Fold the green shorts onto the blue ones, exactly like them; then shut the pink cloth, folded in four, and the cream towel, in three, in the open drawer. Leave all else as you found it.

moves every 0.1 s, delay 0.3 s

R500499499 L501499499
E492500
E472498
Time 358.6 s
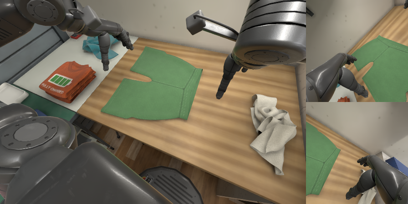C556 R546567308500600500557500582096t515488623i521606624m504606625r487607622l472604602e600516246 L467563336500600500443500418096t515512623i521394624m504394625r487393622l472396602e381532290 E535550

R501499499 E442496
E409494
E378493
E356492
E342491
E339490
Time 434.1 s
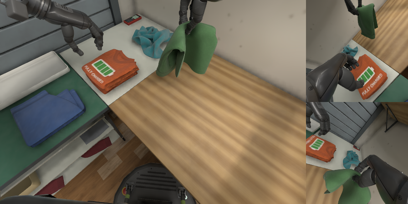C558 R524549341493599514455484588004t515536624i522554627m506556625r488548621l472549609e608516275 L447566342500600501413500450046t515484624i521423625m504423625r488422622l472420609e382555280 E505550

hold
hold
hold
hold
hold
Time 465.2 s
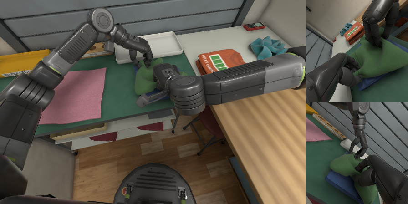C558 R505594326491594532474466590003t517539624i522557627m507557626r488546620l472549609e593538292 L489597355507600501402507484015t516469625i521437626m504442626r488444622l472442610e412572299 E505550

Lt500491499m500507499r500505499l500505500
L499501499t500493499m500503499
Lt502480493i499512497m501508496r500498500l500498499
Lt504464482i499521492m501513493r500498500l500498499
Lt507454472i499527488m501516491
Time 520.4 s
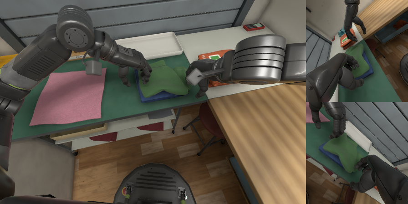C558 R536583314500600499475501597046t515516625i521577625m504577625r487578621l472579609e619531270 L483582320500600500406500467040t515481624i521426626m504426625r487425622l472423610e395567290 E505550

R511483497500503499500e506490490 L476490495500493500500
R511485498500503500500 L476493496500493500500
R509488498 L479495496500495500500
R507491498500502500500 L485498497500496500500
R505494498 L490499498
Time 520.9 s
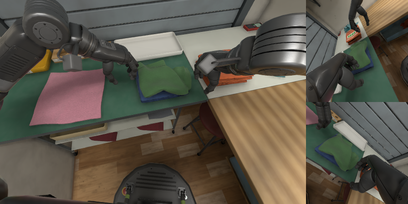C558 R540575313500600499479501598046t515516625i521577625m504577625r487578621l472579609e622527265 L474577319500600500410500457040t515481624i521426626m504426625r487425622l472423610e387563283 E505550

R503496499 L495499498500499500500
L498499499
hold
hold
hold
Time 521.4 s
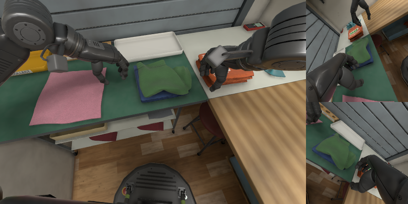C558 R542573313500600499481501598046t515516625i521577625m504577625r487578621l472579609e623526263 L469577318500600500412500453040t515481624i521426626m504426625r487425622l472423610e383562279 E505550

R498500500t500502500i500499500r500497500l500497500 L500499502500500501500
R495500502t501509499i500496500m500498500 L501499506
R491500506t500503500i500498500r500498500 L502499512500502501500
R487500509500499500500t500506499i500496500m500498500 L503499517499503501500
R483501511t499498500i500499500 L504499523499504501500
R479502512t500498500 L505499527499504502500
R478503513501499500500i500501500 L506500529500505502500
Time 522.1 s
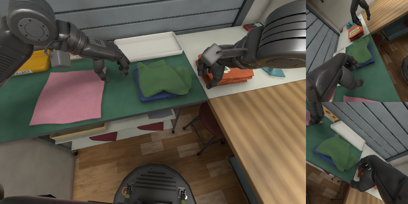C558 R539573315500600499480501598038t515521624i521574625m504575625r487575622l472577609e620526267 L470577322499600500411499455040t515481624i521426626m504426625r487425622l472423610e386562282 E505550

R478504513 L506500528500505502500
R478505513501498501500 L507500527500505502500
R478506512 L507500525500504502500
R478507511e480499517 L508500524500505502500
R478507510500499500500 L509501522500505502500
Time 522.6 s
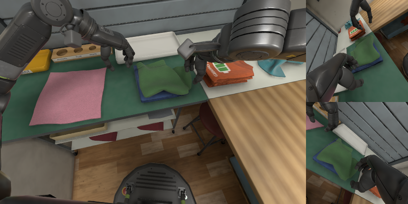C558 R529575321500600500478500598040t515520624i521574625m504575625r487575622l472577609e612526276 L472577336496600498408496462040t515481624i521426626m504426625r487425622l472423610e394563290 E505550

R478508510 L509502521500505503500
R479510509 L509506519499505503500
R479513508 L510509519499505504500
R480514507 L511514517499505504500
R482514505 L511516514500504504500
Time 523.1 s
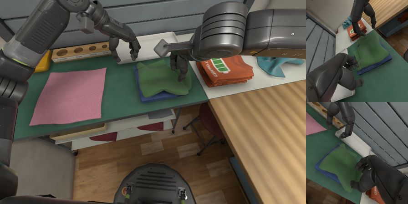C558 R519580326500600499477501597040t515520624i521574625m504575625r487575622l472577609e602526284 L476579347492600497405491470040t515481624i521426626m504426625r487425622l472423610e404561297 E505550

R485512504 L509515510500503503500
R489509502 L507510507500503502500
R493506501 L505507504
hold
hold
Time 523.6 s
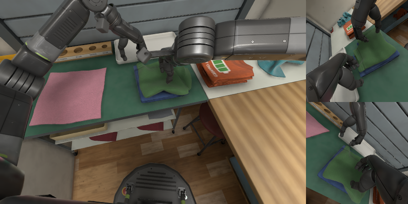C558 R510586329500600500477500597040t515520624i521574625m504575625r487575622l472577609e594530290 L480586353486599497404486477040t515481624i521426626m504426625r487425622l472423610e412562301 E505550

hold
R501500499 L500500499
R500505500 L500505499
R500510500 L500510499
R500513499 L500513499
R501514499 L500514499
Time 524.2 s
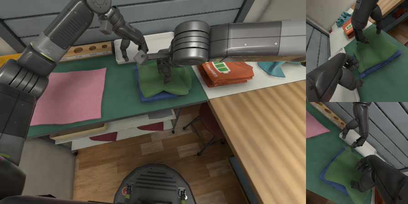C558 R510588330500600500477500597040t515520624i521574625m504575625r487575622l472577609e594530290 L481588354486599497404486477040t515481624i521426626m504426625r487425622l472423610e413563302 E505550

R501514498 L499514498
R501514499 L499513498
R500510499 L500510499
L500505499
L500503499
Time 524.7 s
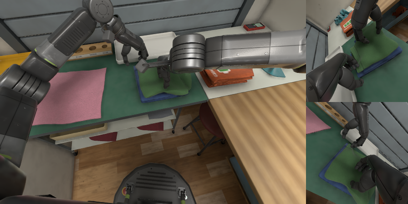C558 R510595330500600500477500597040t515519624i521574625m504575625r487575622l472577609e594534291 L480594354486599497404486477040t515481624i521426626m504426625r487425622l472423610e412566300 E505550

Rt499500500 L500502499
R500501499 L500502499
L500502499
hold
R501501500
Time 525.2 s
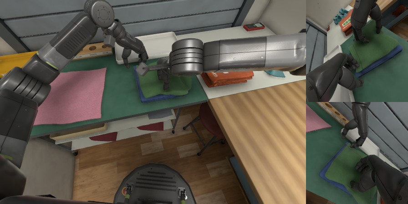C558 R510596330500600500477500597040t515519624i521574625m504575625r487575622l472577609e593535291 L480596354486599497404486477040t515481624i521426625m504426625r487425622l472423610e412567300 E505550

L499502499
Rm500499501 Li501500500
R500501499
Rt499500501i501501500
hold
Rm500501500 Li500499500
Rt499500500
Ri500501500
hold
R501499499 L500499499
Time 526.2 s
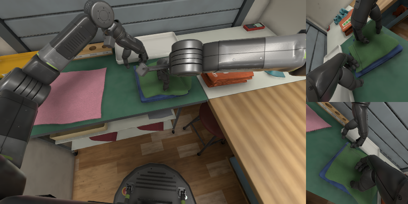C558 R510596330500600500477500597040t515519625i521574625m504574626r487575622l472577609e593536292 L480597354487599497404486477040t515481624i521426625m504426625r487425622l472423610e412568300 E505550

R501497499t499500499 L499496499
R501493499i499501500m499501499 L499490499500500500500
R501488499 L498483499500500499500
R501482498501500500500 L497477497501500498500
R502478497i500499500m501500500 L495474496501498497500i500501500
R504477496 L492474492501496496500
R506478495t501500500 L489476489501493496500
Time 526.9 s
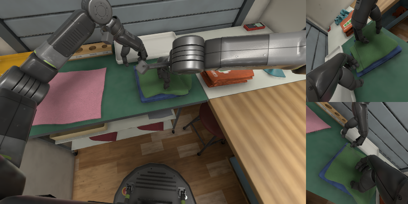C558 R510593330500600500477500597041t514519624i520575625m503575625r487575622l472577609e594533291 L480592353488599497404487477040t515481624i521425625m504426625r487425622l472423610e411566300 E505550

R508480494 L486479484501492496500
R511481491 L484482480501491496500
R514482489 L483484478501491496500
R517483487 L483486477502491496500
R519485486 L483489478501491497500
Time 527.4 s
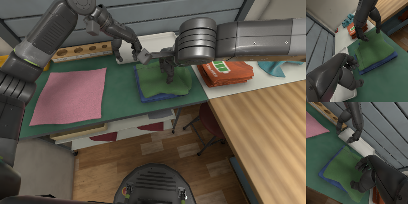C558 R513583327500600500477500597040t515519624i521574625m504575625r487575622l472577609e597528288 L474581348494600498406494467040t515481624i521426625m504426625r487425622l472423610e403564296 E505550

R520485486 L483491479501491498500
R521486485 L483493480500490499500
R520487485 L483493481500490499500
R519488486 L483494481500490500500
R518488486 L482494481500490500500
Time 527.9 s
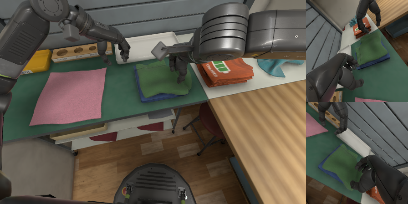C558 R522576322500600501477499597040t515519624i521574625m504575625r487575622l472577609e606525281 L466577338499600500412499453040t515481624i521426625m504426625r487425622l472423610e391564287 E505550

R518489486500501500500 L482495481499489500500
R518489486 L481495481499489500500
R517490486500502500500 L481496480499489500500
R517491486 L481497480500490501500e479488474
R517492487e513496483 L481497481500491501500e481488474
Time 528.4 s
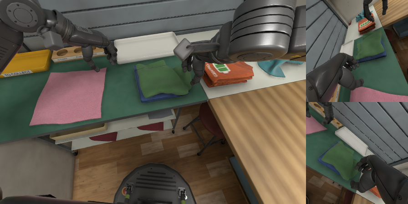C558 R530571315500600501478499598040t515519624i521574625m504575625r487575622l472577609e614524274 L457574330500600499422500438040t515481624i521426625m504426625r487425622l472423610e381561277 E505550

R515494488499501500500 L484498484500492500500
R511495491 L488498487500494500500
R507497493 L492499491500495500500
R505497496 L495499495
hold
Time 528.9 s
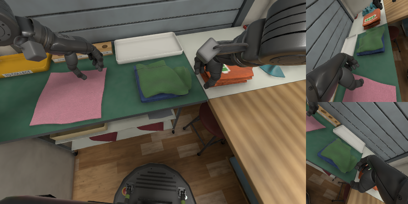C558 R537568310500600500480500598040t515519624i521574625m504575625r487575622l472577609e620523267 L449574322500600499431499427040t515481624i521426625m504426625r487425622l472423610e373557266 E505550

hold
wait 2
Le504509504
Le507519507
Le511528510
Le514531512
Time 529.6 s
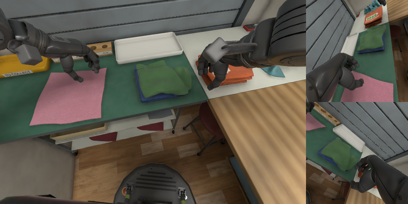C558 R538567309500600500480500598040t515519624i521574625m504575625r487575622l472577609e621523265 L448574321499600499433499426040t515481624i521426625m504426625r487425622l472423610e372557264 E505550

Le517533513
Le521534515
Le525535516
Le529535517
Le532533517
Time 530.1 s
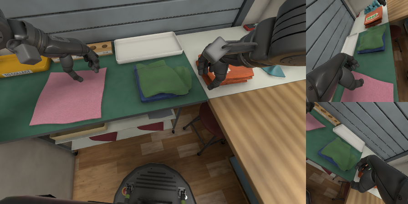C558 R538567309500600500480500598040t515519624i521574625m504575625r487575622l472577609e621523265 L448574321500600500433499426040t515481624i521426625m504426625r487425622l472423610e379571269 E505550

Le526524513
hold
hold
hold
B500500502
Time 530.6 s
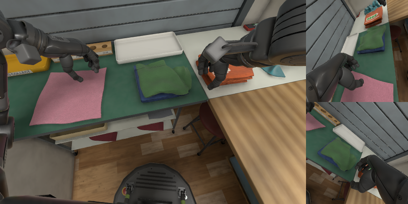C558 R538567309500600500480500598040t515519624i521574625m504575625r487575622l472577609e621523265 L448574321500600499433499426040t515481624i521426625m504426625r487425622l472423610e391584275 E505550

B501499510
B502498523
B504497538
B505496552
B506495562
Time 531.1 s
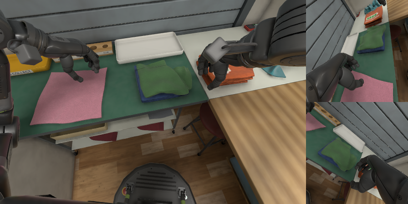C558 R538567309500600500480500598040t515519624i521574625m504575625r487575622l472577609e620523267 L448574321499600499433499426040t515481624i521426625m504426625r487425622l472423610e390584275 E505550

B506494570
B507494576
B508494578
B508494577
B507494575
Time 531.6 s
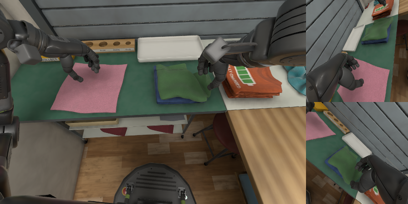C558 R538567309500600500480500598040t515519624i521574625m504575625r487575622l472577609e621523265 L448574321499600499433499426040t515481624i521426625m504426625r487425622l472423610e390584275 E505550

B506495570
B506496560
B505496548
B503497536
B502498522
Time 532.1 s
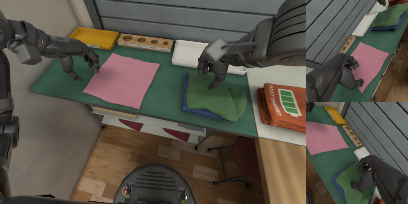C558 R538567309500600500480500598040t515519624i521574625m504575625r487575622l472577609e620523268 L448574321499600499433499426040t515481624i521426625m504426625r487425622l472423610e389584273 E505550

hold
hold
hold
hold
R497499499500501500500r500499500l500499500 L500500501t500498500m500501500r500501500e497498499
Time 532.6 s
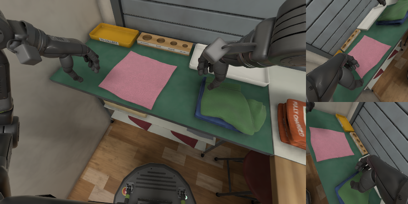C558 R538567309500600500480500598040t515519624i521574625m504575625r487575622l472577609e621523265 L448574321499600499433499426040t515481624i521426625m504426625r487425622l472423610e391584275 E505550

R493500499m500501500r500497500l500497500 L500501503t500497500i500501500r500503500l500503500e494495497
R486501500500503500500t500509499i500495499m500498500 L499503506t501488498i499505499m500503499e493494496
R480502500500504500500t500501500i500498500m500499500 L499505508500499500500t500498500i500501500m500501500e493494496
R473505500500506500500t500505500i500498500r500499500 L498507511t501491498i500504499m500503499e491493495
R469507500500507500500t501516497i500492499m500495500 L498509514t500505501i500500501m500501501e490492494
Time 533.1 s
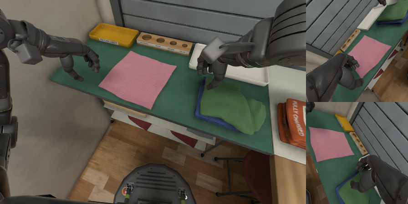C558 R537567309500600500481500598040t515519624i521574625m504575625r487573622l472575609e618522268 L448574322499600499433499426037t515478624i521427625m504427625r487427622l472425610e389582275 E505550

R467509501501508500500t500500501i501500500m500500501 L498510514501499500500e494496495
R468510501501508500500t500507498i500495499m500497499 L499512514e499502497
R470512501500507500500t499490502i500504501m499500500 L500513512501498500500
R473514500500507500500i500503501 L500512512
R474515501500507500500m500500501 L501512510
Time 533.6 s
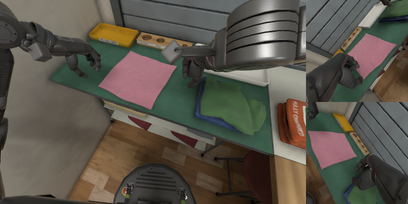C558 R523571310500600500492500600025t515530623i521568625m504572625r487572621l472574609e603518281 L447579328499600499434499425033t515477624i521429626m504429626r487428622l472426610e386580273 E505550

R476516501501508500500t500497500 L500513509500499499500
R477517501500508500500 L501514508
R479518501500508500500 L501514507
R481518502500507500500 L502514505501499500500
R483519502501507500500 L502515504
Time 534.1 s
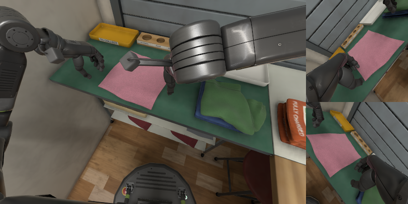C558 R510578311500600500504500600034t515522624i521571626m504571625r487572621l472574609e587519291 L447585334500600500436500423034t515478625i521429626m504429626r487428622l472426610e387583271 E505550

R484521501501507500500 L502516503
R485523501500507500500 L502517503
R486526502500506501500 L501517503
R488528502500506501500 L502518502
R490527501500506500500 L502516501
